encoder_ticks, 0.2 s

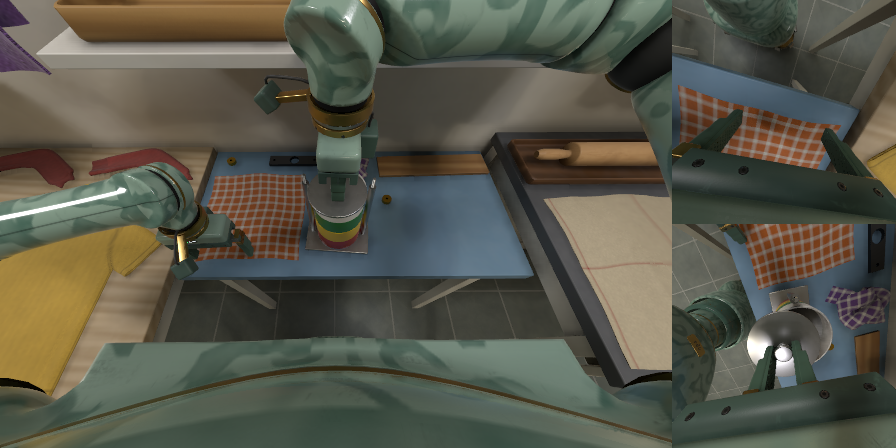R joints 110 15 -89 112 -115 109 -26, 388 -6 218, 0 1 -100, 100 -4 0, 23. L joints 66 64 -78 135 100 -106 106, 345 249 46, -1 0 -100, -5 100 0, 110. Torso joints 269. Base. Camera 161 0 505, 48 0 -88, -1 -100 0
3304,2224,1039,3318,738,3290,1748,23,2798,2775,1166,3584,3185,844,3258,110,269,0,0,2048

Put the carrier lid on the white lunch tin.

3307,2225,1028,3281,740,3284,1712,17,2798,2775,1166,3584,3185,844,3258,110,269,0,0,2048
